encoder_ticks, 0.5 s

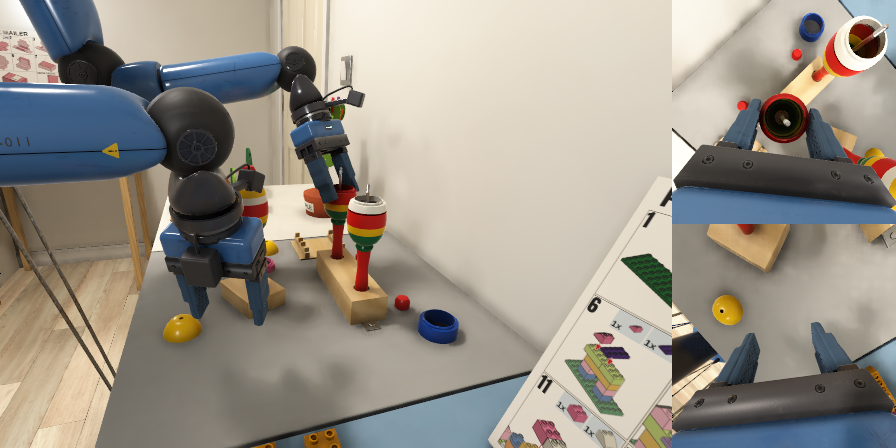R joints -9 -16 106 13 -82 123, 356 -123 83, 11 24 -97, 90 -43 0, 67. L joints -9 11 90 19 -80 136, 560 66 170, 28 -38 -88, -80 -60 0, 58. Torso joints 830. Base. Camera 347 -536 339, 31 89 -34, 95 -31 4
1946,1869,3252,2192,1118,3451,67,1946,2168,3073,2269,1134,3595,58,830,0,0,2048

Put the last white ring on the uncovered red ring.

1938,1862,3258,2186,1120,3453,67,1948,2169,3085,2269,1123,3598,71,830,0,0,2048
